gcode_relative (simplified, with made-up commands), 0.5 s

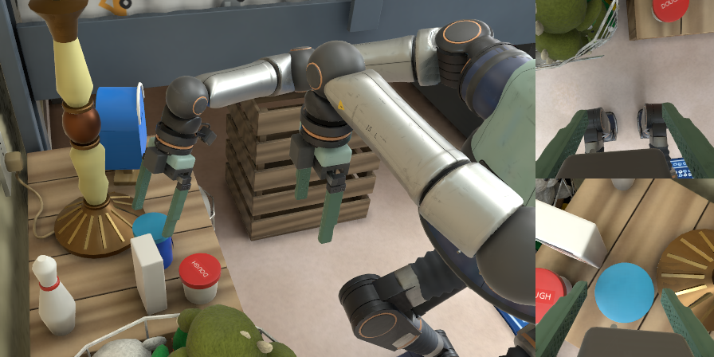R 614 -230 114, 34 16 -93, 43 -90 0, 80. L 410 -25 265, 0 0 -100, 0 -100 0, 80. Camera 684 476 805, -28 -71 -65, -95 32 6

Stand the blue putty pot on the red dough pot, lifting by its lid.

T1 G91 G1 X3.0 Y1.4 Z-17.1 A-0.3 B-0.1 C0.0 S80.0
